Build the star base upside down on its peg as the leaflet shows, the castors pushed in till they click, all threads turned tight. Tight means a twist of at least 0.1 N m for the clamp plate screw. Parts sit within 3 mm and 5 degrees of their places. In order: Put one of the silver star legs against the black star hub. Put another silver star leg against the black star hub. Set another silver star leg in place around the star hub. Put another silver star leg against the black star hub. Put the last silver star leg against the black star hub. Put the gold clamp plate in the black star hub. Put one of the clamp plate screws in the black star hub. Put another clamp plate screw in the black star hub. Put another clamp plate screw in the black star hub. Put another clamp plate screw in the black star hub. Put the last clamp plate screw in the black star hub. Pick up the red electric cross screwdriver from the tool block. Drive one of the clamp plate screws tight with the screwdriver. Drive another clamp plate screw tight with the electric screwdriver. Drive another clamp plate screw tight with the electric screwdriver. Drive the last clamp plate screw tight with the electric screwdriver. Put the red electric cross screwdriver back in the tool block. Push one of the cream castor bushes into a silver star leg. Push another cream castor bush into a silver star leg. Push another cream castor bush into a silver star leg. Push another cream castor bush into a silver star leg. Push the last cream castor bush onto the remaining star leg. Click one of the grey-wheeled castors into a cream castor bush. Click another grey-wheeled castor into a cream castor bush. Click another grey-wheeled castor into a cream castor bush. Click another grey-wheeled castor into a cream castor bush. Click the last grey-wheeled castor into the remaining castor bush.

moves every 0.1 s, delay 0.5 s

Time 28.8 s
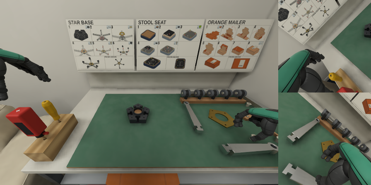C533 R605584306500600501496499600044t515517625i524576625m506576625r490540566l479539560e625551203 L409540317500600500480500402096t515512623i521394624m504394625r487393622l472396602e372535229 E500520

hold
R500506501500499501500
R501512501
R501514499
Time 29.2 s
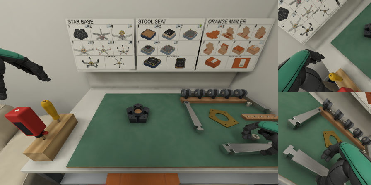C533 R611593300500600500496500600044t515517625i524576625m506576625r490540566l479539560e621555193 L409539317500600500480500402096t515512623i521394624m504394625r487393622l472396602e372536229 E500520

R500512499
R500511499
R500510500
R500506500499500500500
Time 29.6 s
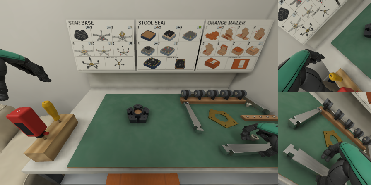C533 R611596301499600500496500600044t515517625i524576625m506576625r490540566l479539560e621555192 L409540317500600500480500402096t515512623i521394624m504394625r487393622l472396602e372536229 E500520

hold
hold
Rt500504500i500497500m500497500
Rt500506500i500495500m500495500
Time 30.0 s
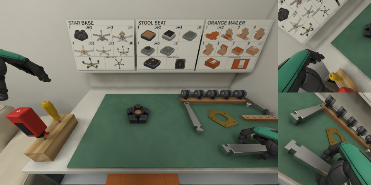C533 R612601300499600500496500600044t515517625i524576625m506576625r490540566l479539560e621555192 L409540317500600500480500402096t515512623i521394624m504394625r487393622l472396602e372536229 E500520

Ri500495500
Rt500505500i500495500m500495500
Rt500505500i500495500m500495500
Rt500505500i500495500m500495500
Rt500505500i500499500m500495500
